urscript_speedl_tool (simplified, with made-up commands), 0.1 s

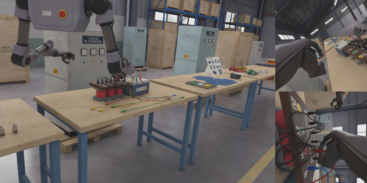R -141 374 1803, 1 65 76, -93 -26 24, 0, tips 15 34 108, 22 55 109, 5 45 63, -12 43 56, -28 40 51. L -534 268 1832, 48 80 37, -59 60 -53, 10, tips 15 -29 108, 22 -64 109, 5 -44 75, -11 -40 66, -27 -37 59. Base. Camera 552, 2 26 97, 100 -7 0

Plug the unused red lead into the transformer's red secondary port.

right: speedl(in_tool([0.000, 0.000, 0.000, 0.00, 0.00, 0.00]), a=5)
right: rq_move(255)
right: set_thumb([0.000, 0.000, 0.000])
right: set_index([0.000, 0.000, 0.000])
right: set_middle([0.000, 0.000, 0.000])
right: set_ring([0.000, 0.000, 0.000])
right: set_little([0.000, 0.000, 0.000])
left: speedl(in_tool([0.000, 0.000, 0.000, 0.00, 0.00, 0.00]), a=5)
left: rq_move(228)
left: set_thumb([0.000, 0.000, 0.000])
left: set_index([0.000, 0.000, 0.000])
left: set_middle([0.000, 0.000, 0.000])
left: set_ring([0.000, 0.000, 0.000])
left: set_little([0.000, 0.000, 0.000])
set_base([0.000, 0.000, 0.00])
